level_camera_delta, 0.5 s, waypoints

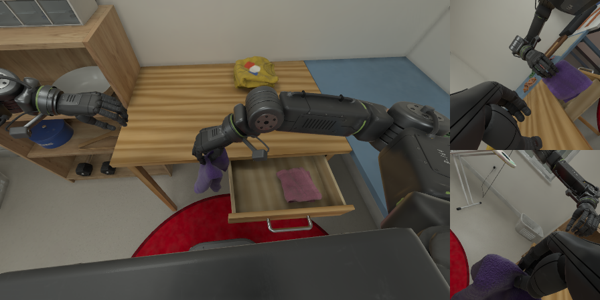R -47 402 226, -16 99 -1, -98 -16 -9, 3, tips 11 33 104, 18 47 106, 3 49 106, -11 41 103, -23 42 92. L -283 350 302, 42 90 13, -90 43 -4, 31, tips 13 -18 104, 18 -61 105, 3 -61 105, -11 -61 102, -23 -63 91. Base. Head -6 57. Camera 1332, 0 84 54, 100 0 0

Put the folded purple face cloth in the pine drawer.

R524642490498503534497t506528486i499482492m501489495r500498499l500500500 L500500500500500500499t500500500i500500500m500500500r500501500l500500500 B500500500 E500499
